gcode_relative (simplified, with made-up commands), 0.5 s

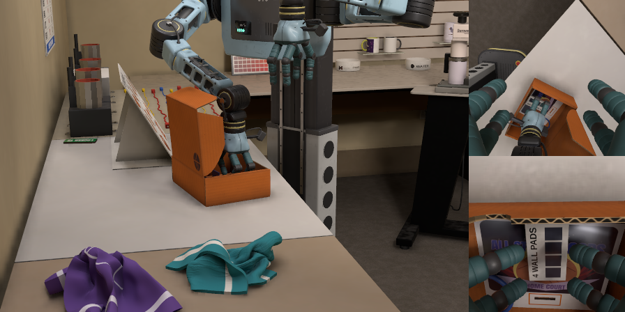R 344 116 29, 0 0 -100, 40 92 0, 37, tips 19 -26 111, 19 26 111, -19 27 111, -19 -27 111. L 371 326 328, 0 0 -100, 100 8 0, 81, tips 19 49 131, 19 -48 131, -19 -48 131, -19 48 131. Base. Camera 1665 1313 575, -72 -65 -26, -67 74 -2

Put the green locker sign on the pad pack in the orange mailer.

T1 G91 G1 X-31.5 Y-55.0 Z119.6 A0.0 B0.1 C-1.6 S36.9
T2 G91 G1 X0.0 Y0.0 Z0.0 A0.0 B0.0 C0.0 S80.6
